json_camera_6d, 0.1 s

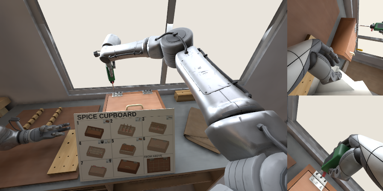R -222 -146 763, -3 82 57, -38 -54 75, 36, tips 15 27 134, 26 79 135, 7 80 135, -11 46 60. L -403 158 567, 94 -23 -23, -28 -19 -94, 24, tips 15 -30 134, 26 -70 135, 6 -70 136, -11 -44 71. Base. Head -26 35. Camera 593, 0 -82 -58
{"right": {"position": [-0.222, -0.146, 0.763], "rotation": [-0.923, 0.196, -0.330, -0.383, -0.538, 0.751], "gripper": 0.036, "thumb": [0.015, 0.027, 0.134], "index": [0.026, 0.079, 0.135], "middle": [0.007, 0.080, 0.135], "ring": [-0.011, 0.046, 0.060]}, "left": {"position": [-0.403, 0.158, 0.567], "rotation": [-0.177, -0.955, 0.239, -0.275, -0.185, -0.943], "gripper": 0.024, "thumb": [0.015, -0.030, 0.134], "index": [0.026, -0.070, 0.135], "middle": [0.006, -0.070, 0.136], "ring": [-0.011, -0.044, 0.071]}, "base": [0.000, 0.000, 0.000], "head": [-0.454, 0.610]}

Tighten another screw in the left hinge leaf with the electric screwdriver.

{"right": {"position": [-0.218, -0.157, 0.754], "rotation": [-0.935, 0.177, -0.309, -0.354, -0.545, 0.760], "gripper": 0.021, "thumb": [0.019, 0.057, 0.124], "index": [0.024, 0.062, 0.131], "middle": [0.007, 0.065, 0.131], "ring": [-0.011, 0.045, 0.061]}, "left": {"position": [-0.403, 0.158, 0.567], "rotation": [-0.177, -0.955, 0.239, -0.275, -0.185, -0.944], "gripper": 0.024, "thumb": [0.015, -0.030, 0.134], "index": [0.026, -0.070, 0.136], "middle": [0.006, -0.070, 0.136], "ring": [-0.011, -0.044, 0.071]}, "base": [0.000, 0.000, 0.000], "head": [-0.455, 0.610]}
